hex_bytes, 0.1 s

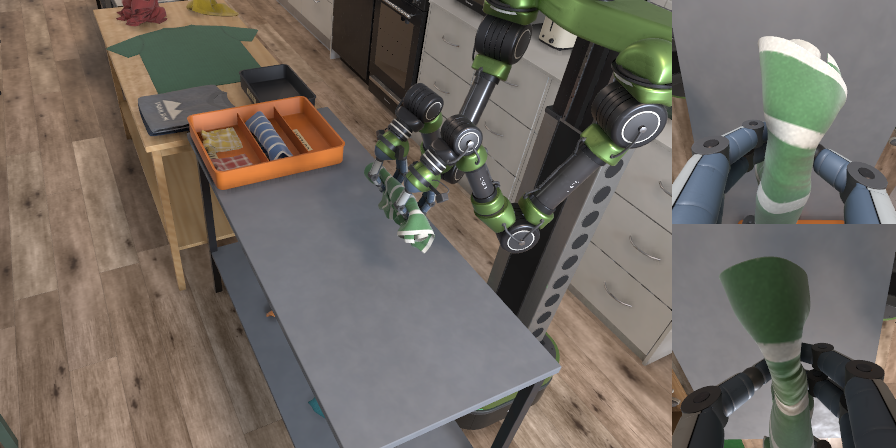R 178 852 1141, -2 99 -11, 91 6 40, 5, tips 0 -12 143, 12 13 145, -12 8 144. L 230 851 1031, -10 99 5, -89 -6 -45, 4, tips 0 11 143, 12 -6 144, -12 -14 145. Base. Camera 1083, 4 65 76, 100 -5 0

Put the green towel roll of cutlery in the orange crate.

800800800800800800FFF800800800800800800800800800800800800800800800FFF800800800800800800800800800800800800
